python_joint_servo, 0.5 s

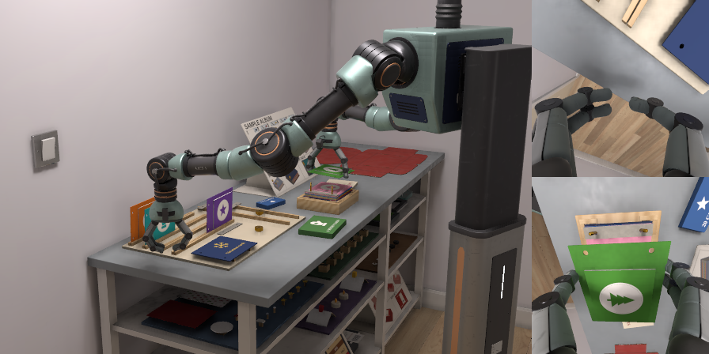R joints 44 -12 51 -9 -95 -17, 622 -116 124, 1 0 -100, 91 42 0, 114, tips 0 -68 146, 12 63 147, -12 64 147. L joints 21 44 51 41 -82 28, 450 623 58, 0 -1 -100, -57 -82 1, 21, tips 0 20 130, 12 -18 130, -12 -18 131. Torso joints 816. Base. Camera -1090 1473 741, 76 -59 -26, -61 -79 0
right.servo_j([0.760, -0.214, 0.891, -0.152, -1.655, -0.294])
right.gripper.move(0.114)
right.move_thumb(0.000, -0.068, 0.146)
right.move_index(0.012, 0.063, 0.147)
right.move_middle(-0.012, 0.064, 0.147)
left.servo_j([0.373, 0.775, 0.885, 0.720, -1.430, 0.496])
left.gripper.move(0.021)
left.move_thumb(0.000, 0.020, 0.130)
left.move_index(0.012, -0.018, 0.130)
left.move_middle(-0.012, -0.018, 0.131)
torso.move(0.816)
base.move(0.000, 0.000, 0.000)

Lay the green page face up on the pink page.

right.servo_j([0.758, -0.215, 0.895, -0.152, -1.656, -0.294])
right.gripper.move(0.100)
right.move_thumb(0.000, -0.056, 0.148)
right.move_index(0.012, 0.054, 0.148)
right.move_middle(-0.012, 0.055, 0.149)
left.servo_j([0.375, 0.774, 0.883, 0.719, -1.430, 0.495])
left.move_thumb(0.000, 0.019, 0.130)
left.move_index(0.012, -0.018, 0.131)
left.move_middle(-0.012, -0.018, 0.130)
base.move(0.001, -0.001, -0.002)
